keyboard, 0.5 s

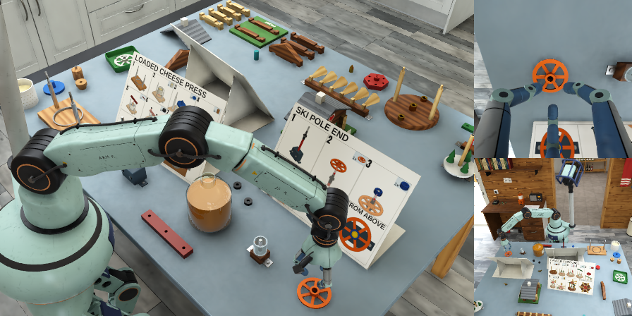R 198 1084 692, -2 100 0, -25 0 97, 40, tips 0 -28 146, 24 14 147, -24 14 147. Base. Camera 1169, 0 70 72, 100 0 0

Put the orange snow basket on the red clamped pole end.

> d2 f12 s1
